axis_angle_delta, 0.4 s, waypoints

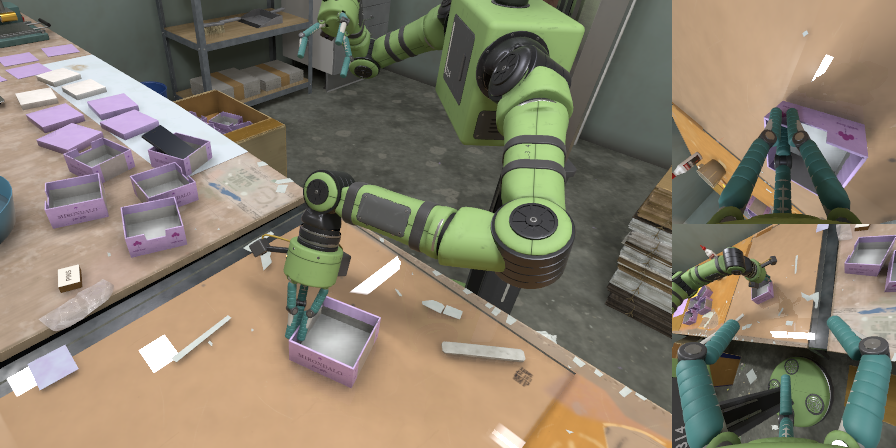R 385 -42 1056, 19 81 -55, 97 -24 -2, 102. L 428 444 790, 21 42 -88, 10 -91 -41, 8. Camera 398 899 1369, -4 -78 -62, -100 2 4

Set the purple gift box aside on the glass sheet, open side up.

left position: 0.7 -0.6 2.1; rotation: -0.02 -0.39 -0.92 0.1; gripper: 0.8
